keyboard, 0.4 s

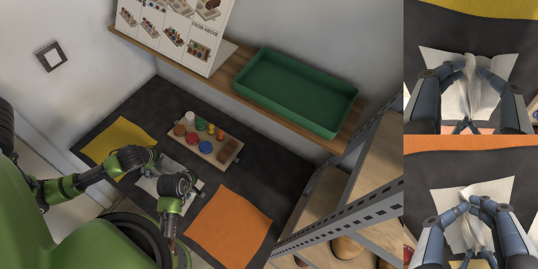R -44 962 320, -1 100 -1, -59 -1 -81, 0, tips 0 -12 143, 12 5 144, -12 2 145. L -189 967 420, 0 100 0, 59 0 81, 25, tips 0 22 145, 12 -18 144, -12 -21 147. Base. Camera 991, 1 85 52, 100 -1 0

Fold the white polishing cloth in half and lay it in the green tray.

L> f1 w1 z3 index 0 -1 0 middle 0 -1 0
